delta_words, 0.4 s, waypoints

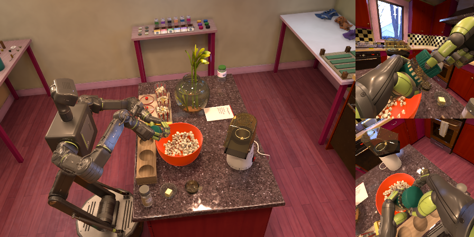R -194 1029 1063, 30 71 64, 65 34 -68, 56, tips 7 11 123, 25 81 126, 8 83 125, -10 43 56, -22 41 51. L -169 1094 1086, 24 60 -76, -91 41 4, 35, tips 15 -20 123, 21 -74 125, 4 -67 125, -13 -71 121, -28 -82 109. Base. Camera 2267, -5 66 75, 100 7 0

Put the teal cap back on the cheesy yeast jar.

R right 0 tipnear 1 ccw 3 tipright 3 close 14t516532494i497486498m497482496r499500500l500500500 L up 1 away 1 tipnear 1 close 14t501481497i500513498m500503499r500502500l500502500 B500500500
